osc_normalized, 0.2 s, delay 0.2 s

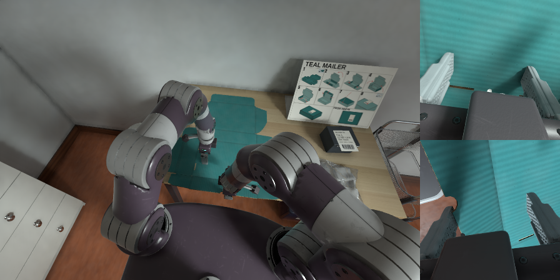R 299 -22 780, 31 1 -95, 95 2 31, 94. L 442 101 755, 0 0 -100, -100 -2 0, 93. Base. Camera 9 11 1534, 54 9 -83, 17 -99 0

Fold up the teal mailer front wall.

[0.091, 0.004, 0.088, 0.000, 0.000, 0.000, -1.00, 0.000, 0.000, 0.000, 0.000, 0.000, 0.000, -1.00, 0.000, 0.000, 0.000]
